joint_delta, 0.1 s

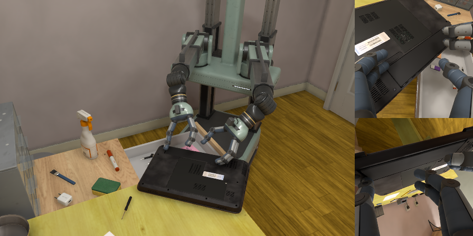R joints -17 97 268 20 -52 -89, 843 148 312, 58 47 -67, -31 88 35, 70, tips 0 -79 144, 12 8 147, -12 8 146. L joints 18 95 253 46 -71 37, 829 246 302, 58 -52 -63, -55 -82 17, 85, tips 0 52 145, 12 -51 147, -12 -51 146. Torso joints 373. Camera 1652 529 1000, -74 -38 -55, -46 89 1

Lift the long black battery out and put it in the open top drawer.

R495496502507501509486t500503501i500500500m500501500 L489494499498508506501t500501500i500500500m500500500
